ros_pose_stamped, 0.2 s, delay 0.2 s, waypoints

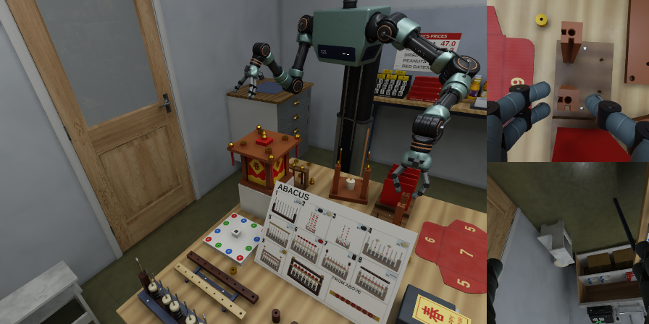R 542 -238 378, 56 0 -83, 0 100 0, 126, tips 0 -75 146, 12 74 147, -12 74 147. L 434 609 170, 32 10 -94, 30 -95 0, 34, tips 0 26 146, 12 -25 147, -12 -25 147. Base. Camera 1302 937 795, -45 -73 -52, -82 56 -8
right_pose: {position: {x: 0.5416, y: -0.2380, z: 0.3782}, orientation: {x: 0.000, y: 0.955, z: -0.001, w: 0.295}}
right_gripper: {position: 0.1261}
right_thumb: {thumb_x: 0.0000, thumb_y: -0.0749, thumb_z: 0.1456}
right_index: {index_x: 0.0115, index_y: 0.0737, index_z: 0.1467}
right_middle: {middle_x: -0.0115, middle_y: 0.0737, middle_z: 0.1467}
left_pose: {position: {x: 0.4336, y: 0.6092, z: 0.1698}, orientation: {x: -0.973, y: -0.150, z: -0.171, w: 0.026}}
left_gripper: {position: 0.0340}
left_thumb: {thumb_x: 0.0000, thumb_y: 0.0260, thumb_z: 0.1457}
left_index: {index_x: 0.0115, index_y: -0.0251, index_z: 0.1465}
left_middle: {middle_x: -0.0115, middle_y: -0.0250, middle_z: 0.1467}
base: {forward: 0.0000, left: 0.0000, turn_left: 0.000}

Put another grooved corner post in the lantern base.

right_pose: {position: {x: 0.5417, y: -0.2377, z: 0.3782}, orientation: {x: 0.000, y: 0.955, z: -0.001, w: 0.296}}
right_index: {index_x: 0.0115, index_y: 0.0736, index_z: 0.1468}
right_middle: {middle_x: -0.0115, middle_y: 0.0736, middle_z: 0.1468}
left_pose: {position: {x: 0.4343, y: 0.6083, z: 0.1401}, orientation: {x: -0.973, y: -0.151, z: -0.171, w: 0.028}}
left_gripper: {position: 0.0230}
left_thumb: {thumb_x: 0.0000, thumb_y: 0.0201, thumb_z: 0.1457}
left_index: {index_x: 0.0115, index_y: -0.0201, index_z: 0.1465}
left_middle: {middle_x: -0.0115, middle_y: -0.0200, middle_z: 0.1467}
base: {forward: 0.0000, left: 0.0001, turn_left: 0.000}
